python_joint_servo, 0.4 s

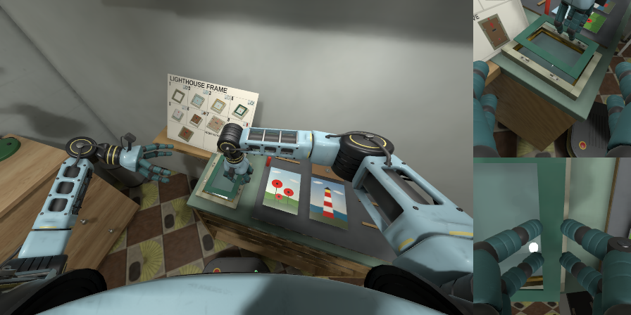R joints 74 14 -93 88 -107 90 6, 433 -14 59, 0 -12 -99, -34 -93 11, 15, tips 19 -16 130, 19 15 130, -19 15 130, -19 -16 130. L joints 5 40 6 97 -76 89 -154, 444 238 151, 12 -89 -43, -97 -20 16, 112, tips 19 66 131, 19 -66 131, -19 -66 131, -19 66 131. Torso joints 762. Base. Camera 128 1 603, 60 -1 -80, -1 -100 0
right.servo_j([1.292, 0.240, -1.623, 1.544, -1.869, 1.565, 0.110])
right.gripper.move(0.015)
right.move_thumb(0.019, -0.016, 0.130)
right.move_index(0.019, 0.015, 0.130)
right.move_middle(-0.019, 0.015, 0.130)
right.move_ring(-0.019, -0.016, 0.130)
left.servo_j([0.081, 0.706, 0.102, 1.697, -1.327, 1.556, -2.690])
left.gripper.move(0.112)
left.move_thumb(0.019, 0.066, 0.131)
left.move_index(0.019, -0.066, 0.131)
left.move_middle(-0.019, -0.066, 0.131)
left.move_ring(-0.019, 0.066, 0.131)
torso.move(0.762)
base.move(0.000, 0.000, 0.000)

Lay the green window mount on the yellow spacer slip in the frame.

right.servo_j([1.285, 0.224, -1.631, 1.526, -1.884, 1.552, 0.106])
right.gripper.move(0.000)
right.move_thumb(0.019, -0.004, 0.126)
right.move_index(0.019, -0.002, 0.123)
right.move_middle(-0.019, -0.003, 0.123)
right.move_ring(-0.019, 0.002, 0.123)
